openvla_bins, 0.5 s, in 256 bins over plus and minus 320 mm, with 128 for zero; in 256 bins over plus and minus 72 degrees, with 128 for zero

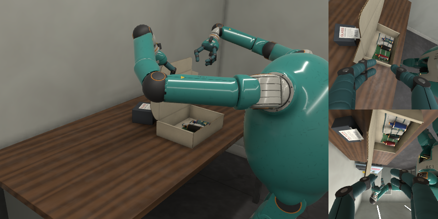R 193 -245 1652, -42 77 -49, 90 29 -31, 32, tips 0 -25 145, 12 24 146, -12 24 146. L 7 -128 1369, 37 63 68, 90 -6 -43, 31, tips 0 25 146, 12 -23 146, -12 -23 146. Base. Camera 704, 3 -93 -38

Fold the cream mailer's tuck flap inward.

114 115 130 109 147 133 64 128 128 128 128 128 128 128 128 128 100 136 140 162 129 153 64 128 128 128 128 128 128 128 128 128 128 128 128
